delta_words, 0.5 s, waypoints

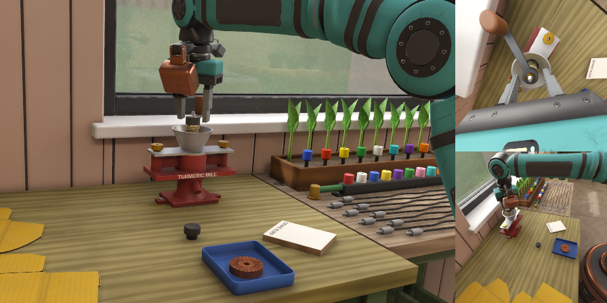R -62 176 1077, 2 100 8, 94 1 -34, 48. Camera 372, 2 23 97, 100 -7 0

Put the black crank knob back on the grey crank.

R up 30 near 50 tipaway 0
